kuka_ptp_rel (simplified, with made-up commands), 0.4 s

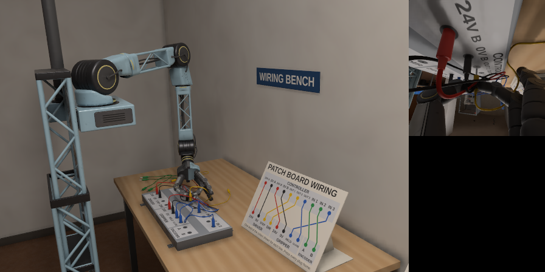R joints -31 79 -5 108 -41 42 91, 429 15 81, -25 -73 -64, 94 -33 0, 4, tips 0 -16 158, 30 94 177, 0 11 161, -30 94 177. Torso joints 823. Base. Camera -149 -1488 765, 39 89 -24, 91 -41 -5

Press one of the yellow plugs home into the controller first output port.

PTP_REL {A1 -0.11, A2 0.11, A3 -0.10, A4 -0.06, A5 0.14, A6 -0.11, A7 -0.08}
GRIP(0.0)
SET_thumb({thumb_x 0.0, thumb_y 1.7, thumb_z -0.4})
SET_middle({middle_x 0.0, middle_y -2.7, middle_z -1.5})
SET_ring({ring_x 0.0, ring_y 1.0, ring_z -1.0})
